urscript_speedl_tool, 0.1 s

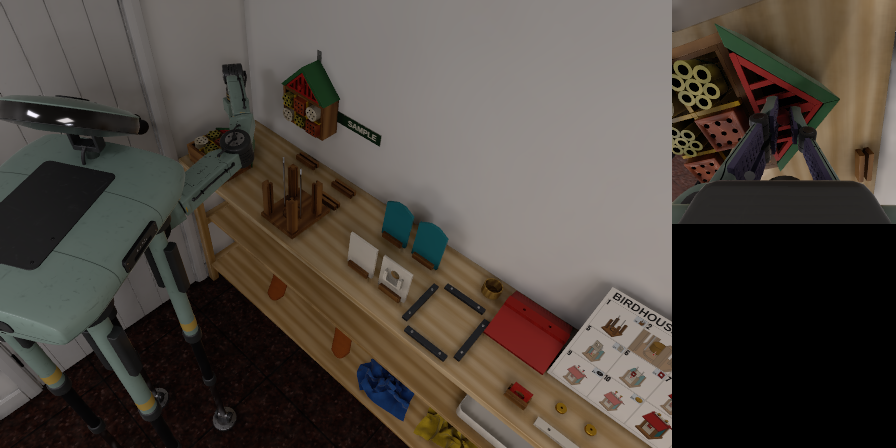R -315 1085 1487, 0 100 0, 85 0 53, 13. Base. Camera 1187, 4 73 68, 100 -6 0

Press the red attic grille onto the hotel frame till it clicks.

speedl(in_tool([0.000, -0.005, 0.042, 0.00, 0.00, 0.00]), a=5)
rq_move(254)
set_base([0.000, 0.000, 0.00])
